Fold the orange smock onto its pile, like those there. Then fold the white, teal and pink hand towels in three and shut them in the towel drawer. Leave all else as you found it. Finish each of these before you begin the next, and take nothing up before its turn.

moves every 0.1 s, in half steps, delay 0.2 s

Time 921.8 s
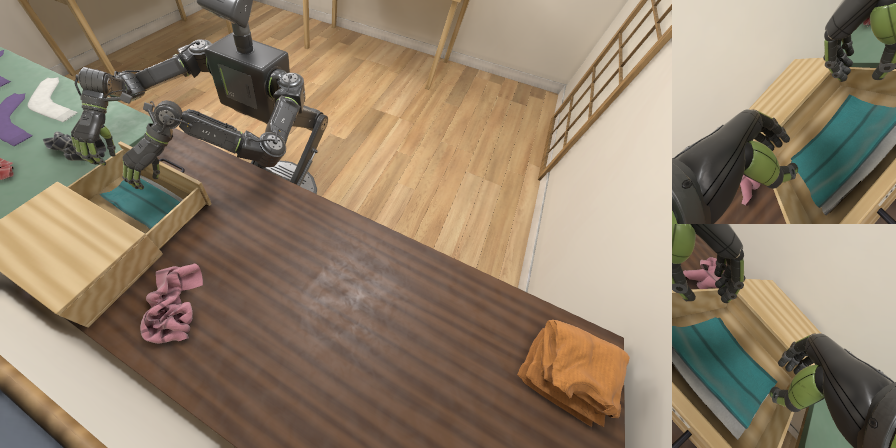C556 R326675431497598483480483404034t515522624i521571625m504571625r488572622l472574609e310673524 L365675409487598488573518566035t515478624i521429625m504429625r488428622l473426609e457669438

R512478521 L512478521
hold
L502498501
hold
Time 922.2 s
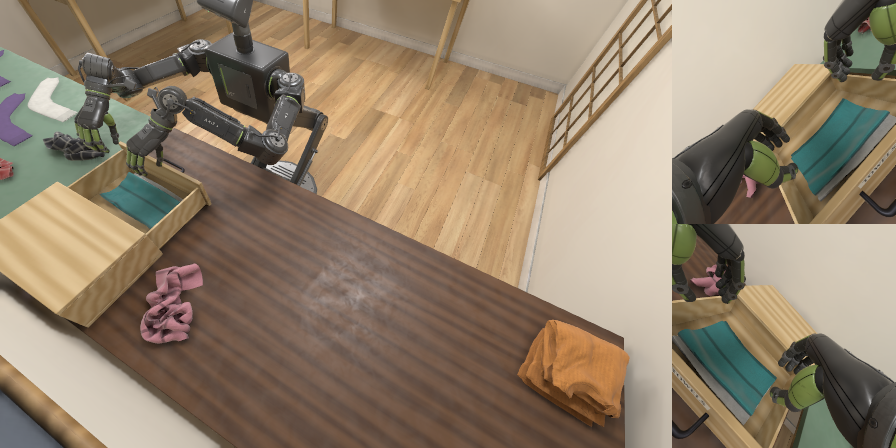C556 R330668438497598483480483404034t515522624i521571625m504571625r488572622l472574609e309670525 L369669415487598488573518566035t515478624i521429625m504429625r488428622l473426609e458666437

hold
hold
R502496504
hold
hold
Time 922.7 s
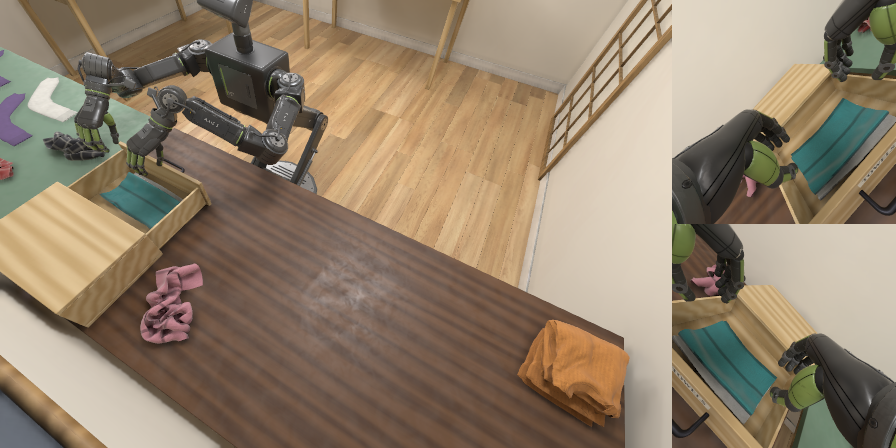C556 R329668438497599483480483403034t515522624i521571625m504571625r488572622l472574609e309670525 L369669415487598489573517566035t515478624i521429625m504429625r488428622l473426609e458666437

hold
B500502500
B501510500
B502522500
L510500497500500500500 B503534500
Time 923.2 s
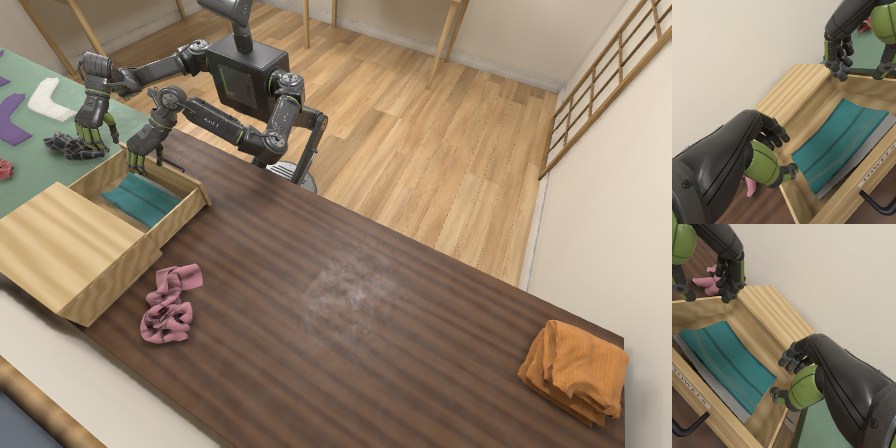C556 R330668438497599483480483404034t515522624i521571625m504571625r488572622l472574609e311670524 L369669415487598488573517566035t515478624i521429625m504429625r488428622l473426609e459666437

B504545500
L507498497 B504553500
B504559499
B505563499
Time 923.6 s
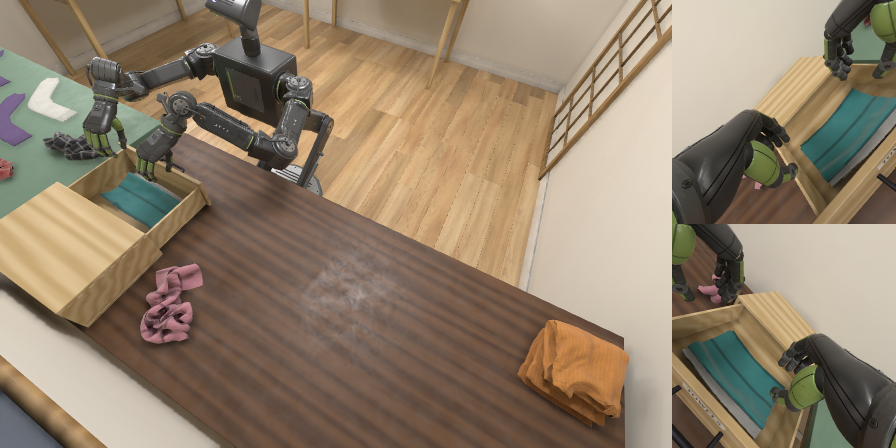C556 R341668430497599483480483404034t515522624i521571625m504571625r488572622l472574609e321670517 L380669407487599488573517566035t515478624i521429625m504429625r488428622l473426609e470666430

B505564499
B505563500
B505561500
B505556500
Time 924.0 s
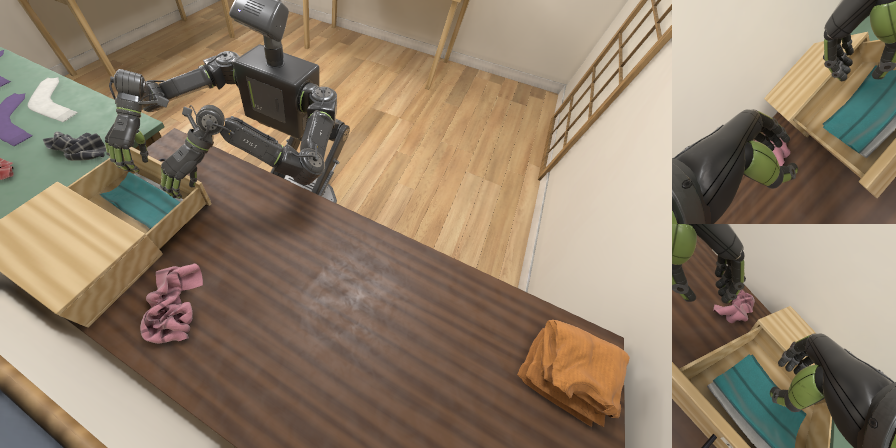C556 R366668413497599483480483404034t515522624i521571625m504571625r488572622l472574609e348670499 L405669390487599488573517566035t515478624i521429625m504429625r488428622l473426609e497666411

B504549500
B503540500
B502530499
B501518499
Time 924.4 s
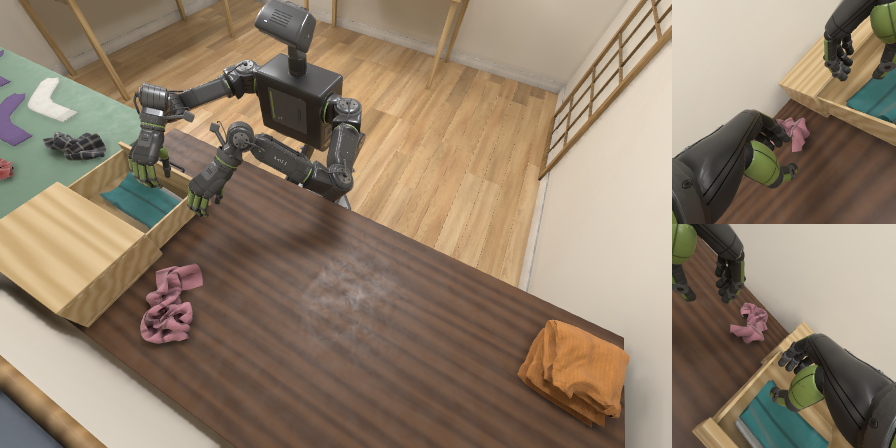C556 R384668401497599484480483404034t515522624i521571625m504571625r488572622l472574609e363670488 L423669378487598489573517566035t515478624i521429625m504429625r488428622l473426609e511666401

hold
hold
hold
hold
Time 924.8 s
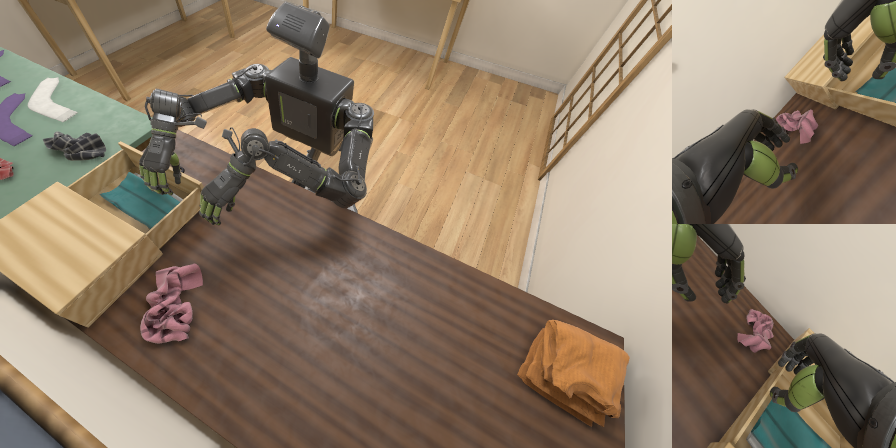C556 R391668396497599483480483404034t515522624i521571625m504571625r488572622l472574609e370670484 L430669373487598489573517566035t515478624i521429625m504429625r488428622l473426609e518666396

hold
hold
hold
hold
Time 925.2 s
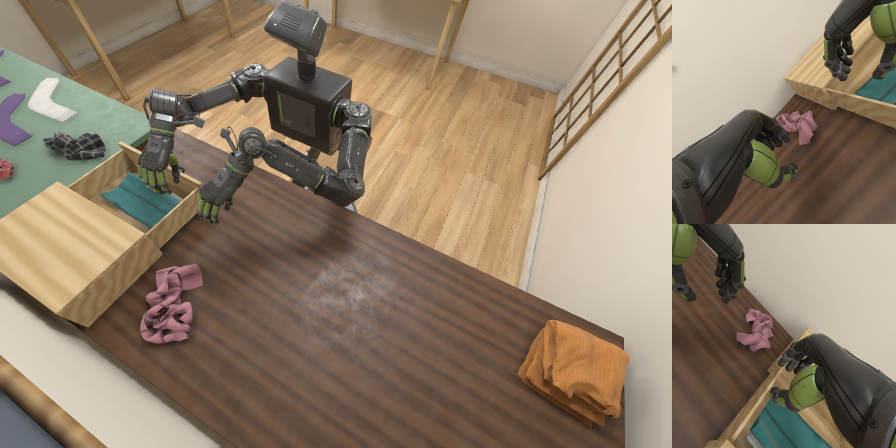C556 R390668397497599483480483404034t515522624i521571625m504571625r488572622l472574609e370670484 L429669374487598488573517566035t515478624i521429625m504429625r488428622l473426609e518666396

L498500499t500499500i500501500m500501500r500501500l500501500
L488514489498500503500t500489500i500511500m500511500r500511500l500511500
L477528476495498507500t501490498i500505499m500503499r500506500l500506500
L472536470493498507500t500497500i500504500m500504500l500503500
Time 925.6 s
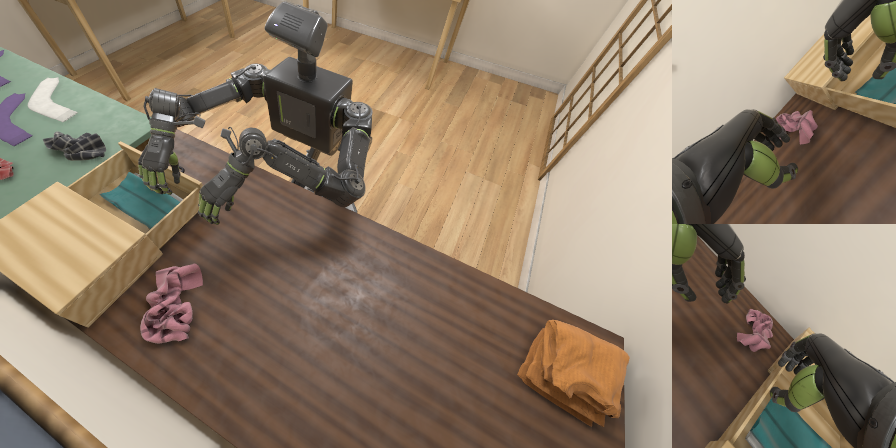C556 R390668397497599483480483404034t515522624i521571625m504571625r488572622l472574609e370670484 L429669373487598488573517566034t515478624i521429625m504429625r488428622l473426609e518666396

L472536470493498507500t500497500i500504500m500505500r500504500l500504500
L471536472493498507500t500500501i500503500m500504500
L471536472494498508500t500498501i500505500m500505500
L472536470494496508500t500497499i500503499
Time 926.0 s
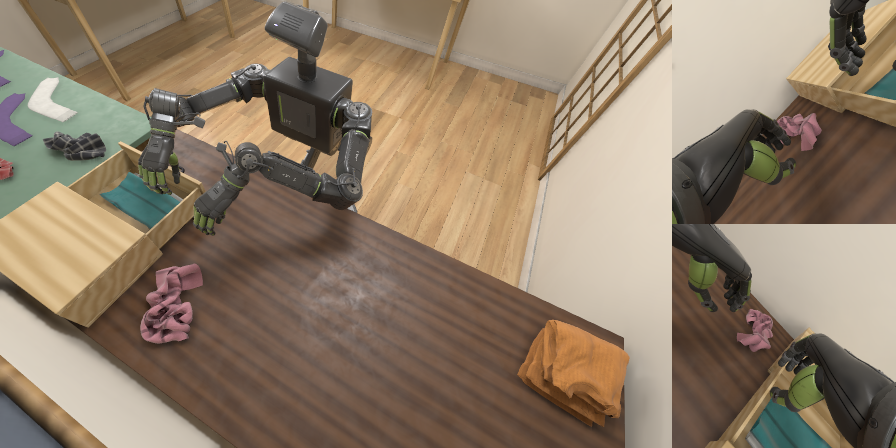C556 R390668397497599483480483404034t515522624i521571625m504571625r488572622l472574609e370670484 L422677366483597484571524566019t515470624i521437626m504437625r488437622l472434610e516672397

L472536470493496507500t502482494i499510497m500505498
L474534471493498507500t500499500i499500500m500501500
L474536471493498507500t500492498i500503499m500502499
L474536471493498507500t501490496i500505498m500503499
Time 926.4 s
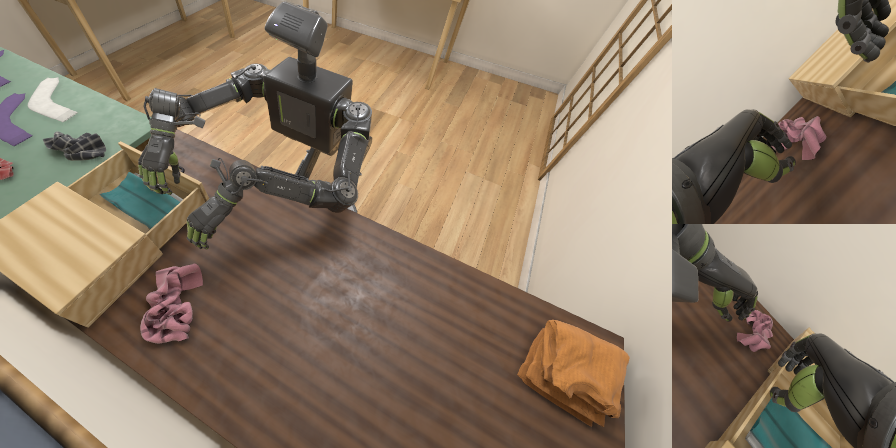C556 R390668397497599483480483404034t515522624i521571625m504571625r488572622l472574609e370670484 L416685360479595479569530566009t516465623i521442624m504440625r488439622l472437610e513676398

L474536471494498508500t499505502i501497501m500498501
L477536471494498508500
L477536471493498507500
L477536471493498507500
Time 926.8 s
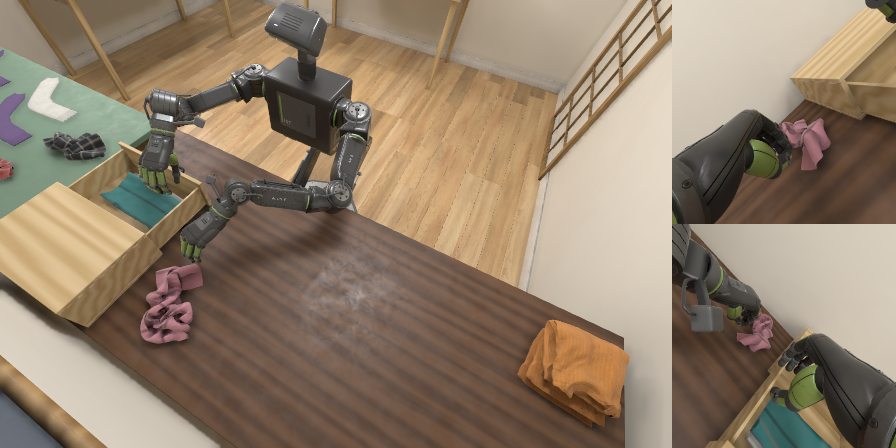C556 R390668397497599483480483404034t515522624i521571625m504571625r488572622l472574609e370670484 L410693353474593475566536565000t516456621i521445623m504443624r488439622l472437610e510681399

L475536473493500507500
L477538474493500507500
L479536478493498507500e482512512
L487536483
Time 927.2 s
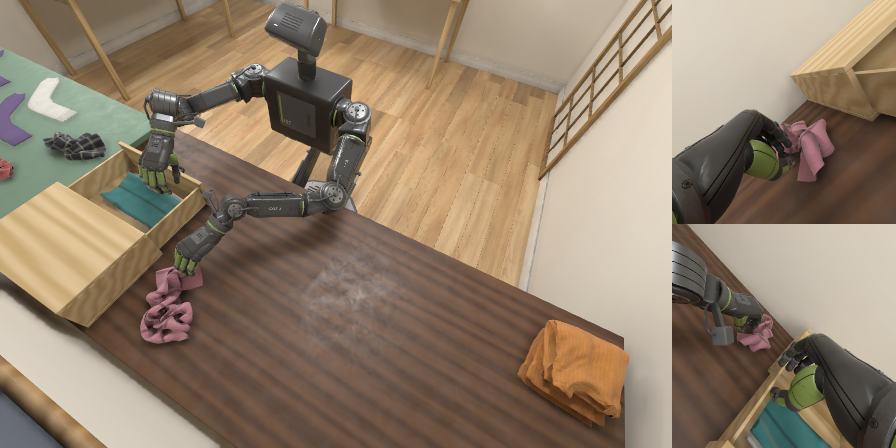C556 R390668397497599483480483404034t515522624i521571625m504571625r488572622l472574609e370670484 L404702346469590469564543564012t515467625i521440625m504439626r488439622l472437610e504686402

L491534491498500503500
L496536495
L498534499
L500520500
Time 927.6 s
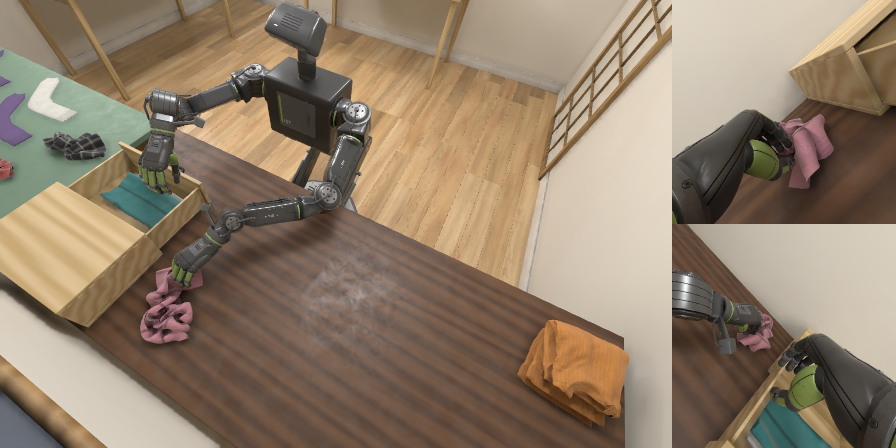C556 R390668397497599483480483404034t515522624i521571625m504571625r488572622l472574609e370670484 L401710343467588467562547563012t515467625i521440625m504439626r488439622l472437610e502688404

L502504501
hold
hold
hold
hold
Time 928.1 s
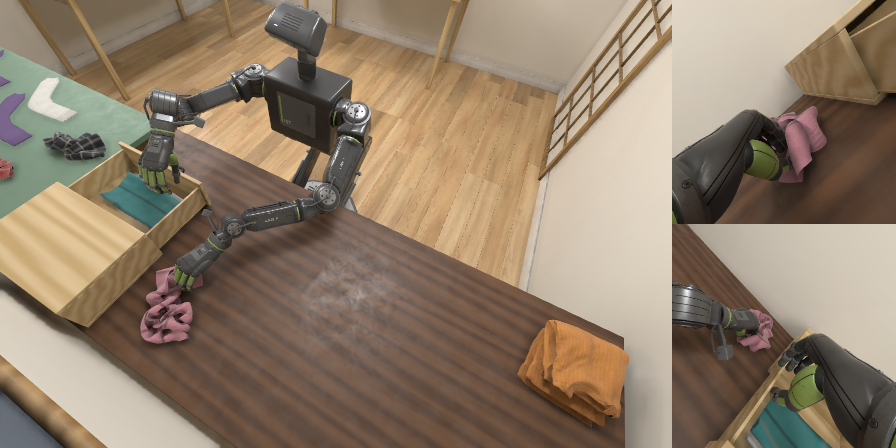C556 R390668397497599483480483404034t515522624i521571625m504571625r488572622l472574609e370670484 L401715342467588466562547563012t515467625i521440625m504439626r488439622l472437610e502690405

L500498500
L500500500
hold
L502502501
L500502500
hold
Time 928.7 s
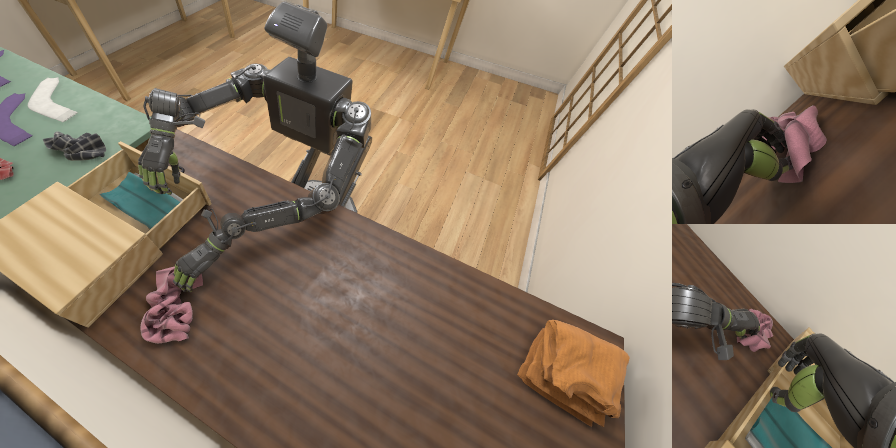C556 R390668397497599483480483404034t515522624i521571625m504571625r488572622l472574609e370670484 L400715342467588466562547563012t515467625i521440625m504439626r488439622l472437610e501690405

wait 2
L500502500t501501500
hold
L502500501
Lt500503500
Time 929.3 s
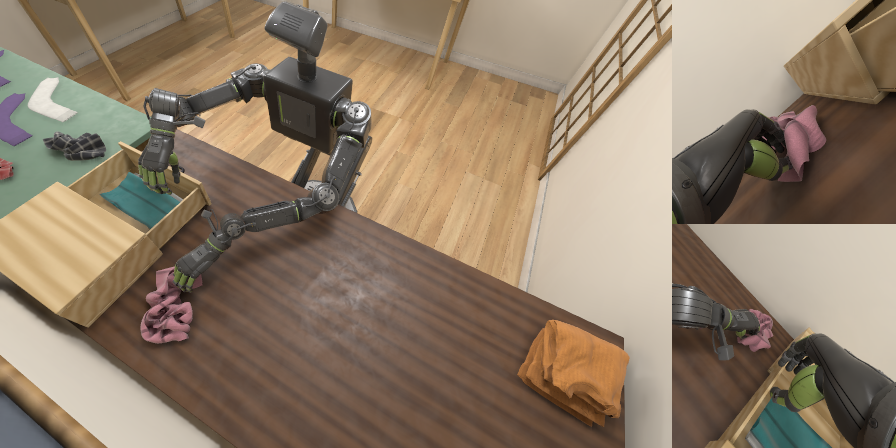C556 R390668397497599483480483404034t515522624i521571625m504571625r488572622l472574609e370670484 L400716342467588467562547563011t515465624i521440625m504439626r488439622l472437610e501690405

L502500501
hold
L502500501
Lt501504501
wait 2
L510500497501498498500
L525502493503494500500t500505502
L537502490503492500500
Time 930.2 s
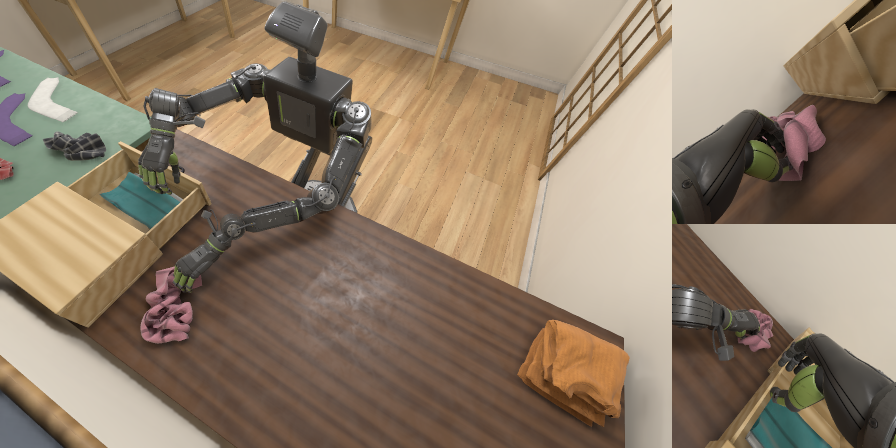C556 R390668397497599483480483404034t515522624i521571625m504571625r488572622l472574609e370670484 L400716342467588467562547563011t516465624i521440625m504439626r488439622l472437610e501690405

L541506490502492497500
L542508493502492497500
L541508497504492498500t497507502
L542510500504492498500
